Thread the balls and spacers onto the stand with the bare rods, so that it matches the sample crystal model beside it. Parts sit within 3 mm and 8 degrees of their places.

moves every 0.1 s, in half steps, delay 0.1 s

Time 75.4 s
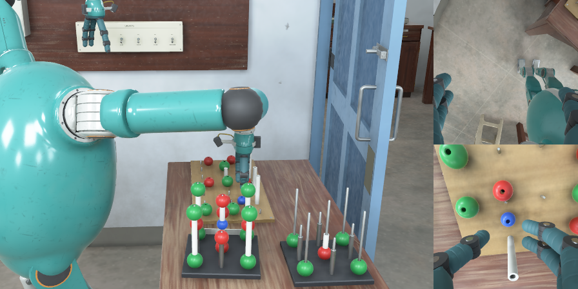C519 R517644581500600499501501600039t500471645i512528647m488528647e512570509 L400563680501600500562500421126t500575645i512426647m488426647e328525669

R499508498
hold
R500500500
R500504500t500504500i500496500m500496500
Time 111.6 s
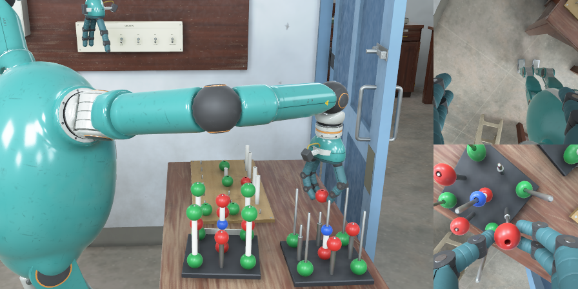C519 R561627525500600500430500572023t500480645i512520647m488520646e499563484 L400563680501600500562499421126t500575645i512426647m488426647e328525669

R500536500499500498500
R500528500
R500526500
R501524497
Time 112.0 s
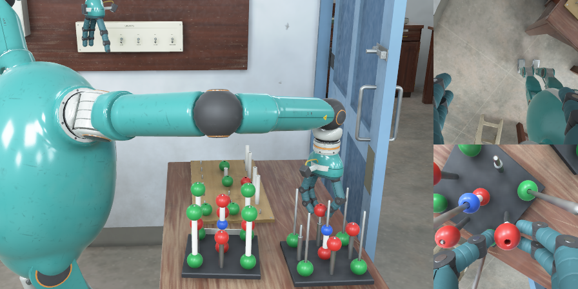C519 R561636525500600500430500572023t500480645i512520647m488520646e500565484 L399563680501600500562499421126t500575645i512426647m488426647e328525669

R499520498
R499510498
R499504498
hold
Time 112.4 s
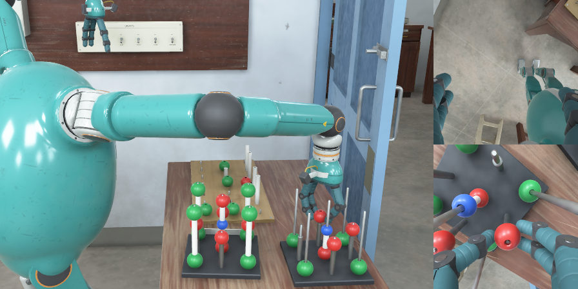C519 R561639525500600500430500572023t500480645i512520647m488520646e500566484 L399563680501600500562499421126t500575645i512426647m488426647e328525669

hold
R500502500t500506498i500493498m500495499
R500504500t500502499i500498499m500498499
R499504498t500499500i500501500m500501500
Rt500498500i500502500m500502500
R499496498t500497500i500503500m500503500
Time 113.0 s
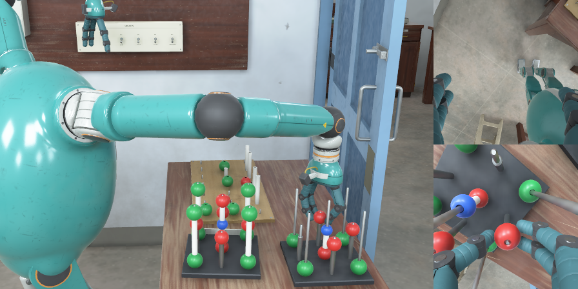C519 R561640525500600500430500572025t500479645i512521647m488520647e501567484 L400563680501600500562499421126t500575645i512426647m488426647e328525669

R500488500t500496500i500504500m500504500
R498470505t500491500i500509500m500510500
R489454512t500492500
R467454533500498500500m500506500e492476496
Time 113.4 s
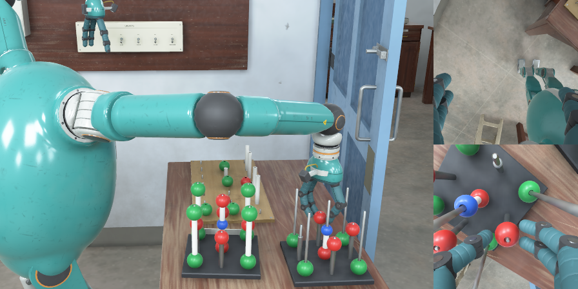C519 R561637525500600500430500572034t500474645i512526647m488525647e500566484 L400563680501600500562500421126t500575645i512426647m488426647e328525669

R447462555
R435482568501498502500t500499500
R430504571501496502500
R430514573
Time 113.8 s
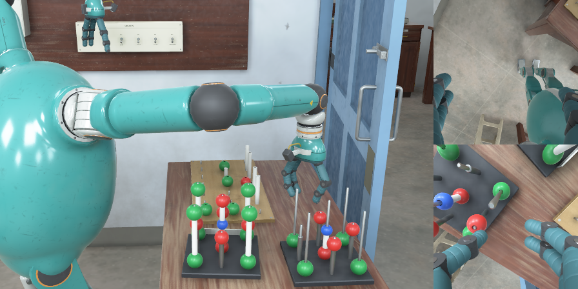C519 R551629535500600500429501571046t500469645i512531647m488531647e498562483 L399563680501600500562499421126t500575645i512426647m488426647e328524668

R430518573501496502500
R430524571501496502500
R431528569
R431530569500498500500e522510532
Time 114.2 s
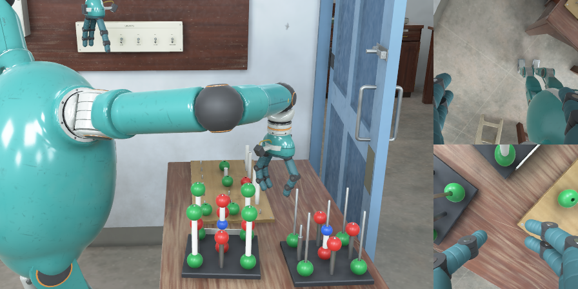C519 R535633551500600500427500568046t500468645i512531647m488531647e501563486 L399563680501600500562500421126t500575645i512426647m488426647e328524668

R432530571500496500500e525510540
R432528571501496502500
R431528569501496502500
R435530563
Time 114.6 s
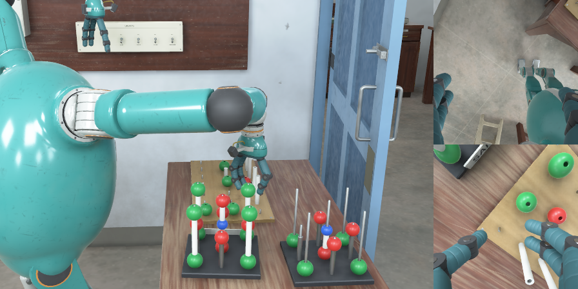C519 R520639566500600499426501567046t500468645i512531647m488531647e506566495 L399563680501600500562500421126t500575645i512426647m488426647e327524668

R443526556502498499500
R458518543
R473512526501498502500
R487506511
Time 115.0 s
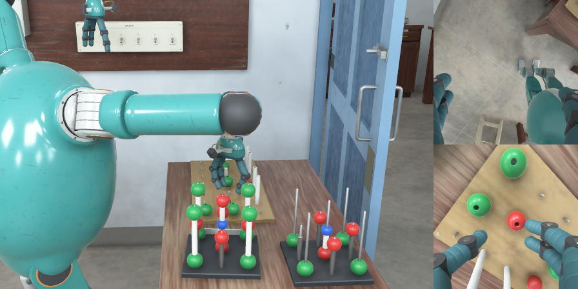C519 R507645579501600500425501566046t500468645i512531647m488531647e511572506 L400563680501600500562500421126t500575645i512426647m488426647e328524668

hold
R500500500
hold
R500504500t500504500i500495500m500496500
R497524499t500512500i500487500m500488500
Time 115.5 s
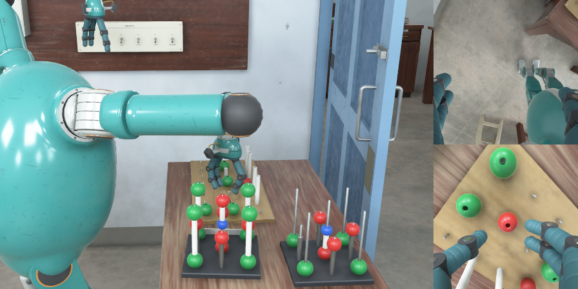C519 R506646580500600500424500565046t500468645i512531647m488531647e512573507 L399563680501600500562499421126t500575645i512426647m488426647e328524668

R495546498m500488500
R496546499t500502499i500498499m500498499
R498534501t500505498i500495498m500495498
R500518500t500501500i500498500m500499500
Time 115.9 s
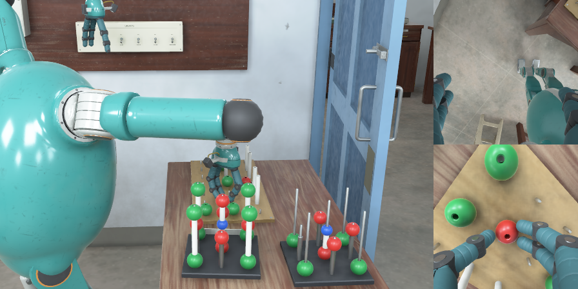C519 R505653580499600500424500565026t500478645i512521647m488521647e512576508 L400563680501600500562499421126t500575645i512426647m488426647e328524668

R500508500t500505500i500495500m500495500e501496502
Rt500507499i500493499m500494499
Rt500509497i500492498m500492498
Rt500509497i500493498
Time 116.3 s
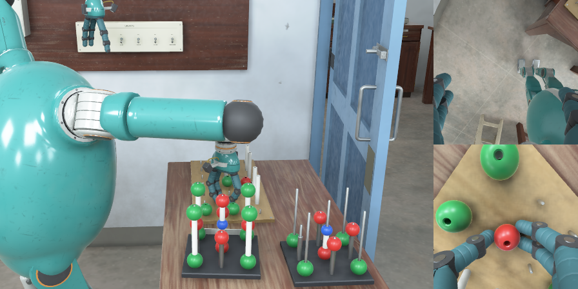C519 R505656580500600500424500565024t500479645i512520647m488521647e512577509 L399563680501600500562499421126t500575645i512426647m488426647e328524668

hold
hold
R500496500
R502474499
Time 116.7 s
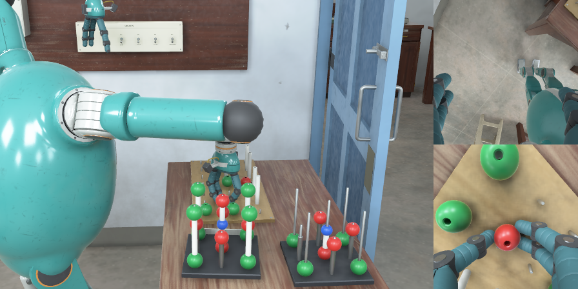C519 R505656580499600500424500565023t500479645i512519647m488520646e512577509 L399563680501600500562499421126t500575645i512426647m488426647e328524668

R503446497
R507418489
R512402479
R522400465
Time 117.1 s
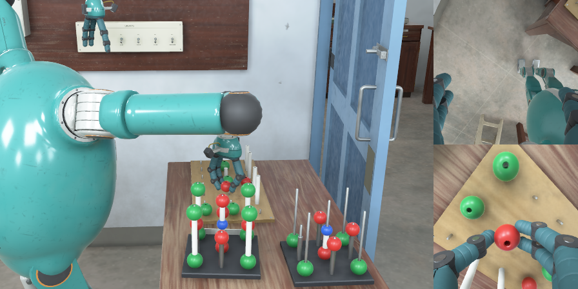C519 R506642578500600500424500565023t500479645i512519647m488520646e511571506 L399563680501600500562499421126t500575645i512426647m488426647e328524668

R529408451
R539422435
R545434425
R549448417
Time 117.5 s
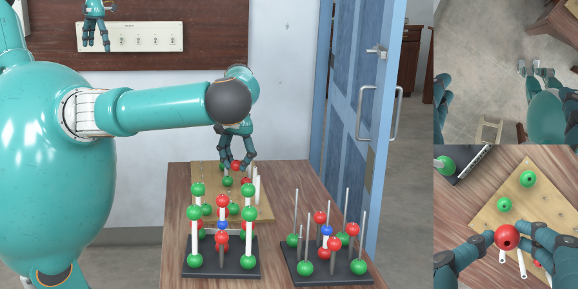C519 R513623566500600500424500565023t500479645i512519647m488520646e505562494 L400563680501600500562499421126t500575645i512426647m488426647e328524668

R552460412
R553474409
R556484406
R556492406499500498500
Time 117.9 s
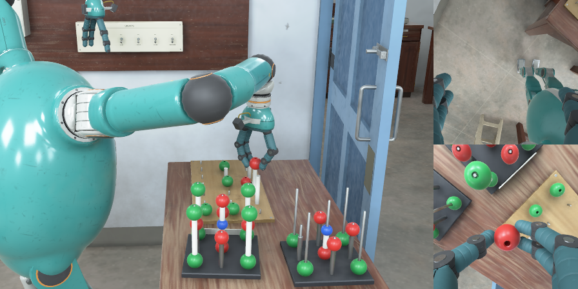C519 R525615547499600500424499565023t500479645i512519647m488520646e495557480 L399563680501600500562499421126t500575645i512426647m488426647e328524668

R556498406
R555500404
R555500404
R553500409
